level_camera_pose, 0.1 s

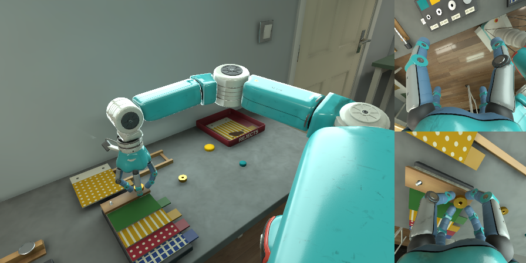R -177 464 520, -1 100 0, 96 1 29, 30, tips 0 -22 123, 22 0 123, 0 22 123, -22 0 123. L -304 199 90, 0 100 0, 48 0 88, 126, tips 0 73 123, 73 0 123, 0 -73 123, -73 0 123. Base. Camera 519, -2 50 87, 100 4 0
R456616380499600500596501529030t500500500i500500500m500500500r500500500 L424550272500600500548500588126t500500500i500500500m500500500r500500500 B500500500

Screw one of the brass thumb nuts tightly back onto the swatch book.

R456616380500600500595501530030t500501500r501500500 L424550273
